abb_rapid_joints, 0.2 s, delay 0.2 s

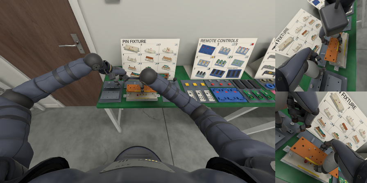R joints 47 16 -54 110 18 -102 57, 524 -29 881, 0 0 -100, 100 1 0, 55, tips 15 10 125, 23 79 125, 6 79 125, -10 42 56, -22 42 51. L joints 69 45 -68 111 69 -65 15, 525 101 921, 0 0 -100, -68 74 0, 9, tips 15 -30 124, 15 -64 125, 7 -43 74, -10 -40 66, -21 -39 59. Torso joints 643. Base. Head 0 52. Camera 125 0 1347, 62 0 -79, 0 -100 0
T_ROB_R: MoveAbsJ [47.2,16.0,-53.7,110.3,18.3,-102.3,56.9], vmax, fine, tool0;
T_ROB_R: g_MoveTo 54.5;
T_ROB_R: Set_thumb [15.2,9.5,124.7];
T_ROB_R: Set_index [23.4,79.1,125.3];
T_ROB_R: Set_middle [6.0,79.0,125.3];
T_ROB_R: Set_ring [-9.9,42.3,56.0];
T_ROB_R: Set_little [-21.9,42.0,50.7];
T_ROB_L: MoveAbsJ [69.0,45.1,-68.4,110.6,68.7,-65.2,15.4], vmax, fine, tool0;
T_ROB_L: g_MoveTo 9.2;
T_ROB_L: Set_thumb [14.9,-29.6,123.9];
T_ROB_L: Set_index [15.3,-64.2,125.5];
T_ROB_L: Set_middle [6.5,-43.4,74.4];
T_ROB_L: Set_ring [-9.9,-40.2,66.0];
T_ROB_L: Set_little [-21.1,-39.0,59.3];
Set_torso [642.9];
Set_base [0.0,0.0,0.0];
Set_head [0.0,52.0];

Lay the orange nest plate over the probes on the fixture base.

T_ROB_R: MoveAbsJ [45.2,16.4,-54.4,112.2,17.4,-102.9,57.9], vmax, fine, tool0;
T_ROB_R: g_MoveTo 39.6;
T_ROB_R: Set_thumb [16.3,32.3,121.7];
T_ROB_R: Set_index [22.4,67.6,124.4];
T_ROB_R: Set_middle [5.7,68.4,123.0];
T_ROB_R: Set_ring [-10.4,41.8,56.7];
T_ROB_R: Set_little [-21.6,42.0,50.6];
T_ROB_L: MoveAbsJ [69.0,45.2,-68.4,110.7,68.6,-65.2,15.4], vmax, fine, tool0;
T_ROB_L: g_MoveTo 9.1;
T_ROB_L: Set_thumb [14.9,-29.5,123.9];
T_ROB_L: Set_index [15.0,-63.9,125.4];
T_ROB_L: Set_middle [6.4,-43.5,74.6];
T_ROB_L: Set_ring [-10.0,-40.3,65.6];
T_ROB_L: Set_little [-20.9,-39.6,58.5];
Set_head [-0.1,52.0];
